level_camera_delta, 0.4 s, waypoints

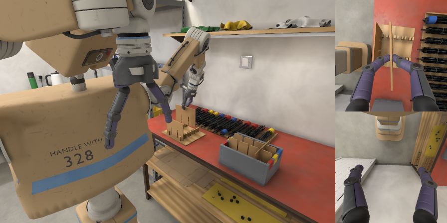R -59 179 344, 0 100 0, 74 0 67, 126, tips 0 -74 146, 0 74 147. L 95 436 1097, -26 94 23, 65 0 76, 0, tips 0 8 145, 0 -6 146. Base. Camera 1447, -1 39 92, 100 4 0

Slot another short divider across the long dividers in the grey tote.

R500500500 L608474440500446499500t500483491i500527484 B500500500
